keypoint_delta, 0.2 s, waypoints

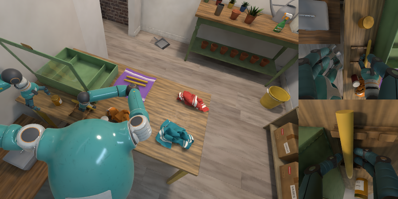R -382 989 618, -26 90 34, -35 24 -91, 25, tips 0 -21 145, 12 20 146, -12 21 147. L -552 787 510, 5 99 13, 35 -14 92, 84, tips 0 52 146, 12 -50 147, -12 -50 147. Base. Camera 1021, 8 81 58, 100 -9 0

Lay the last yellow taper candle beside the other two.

R500500500497502492503498508t500504500i500495500m500494500 L500500500498501496502499504t500500500i500500500m500500500 B500500500
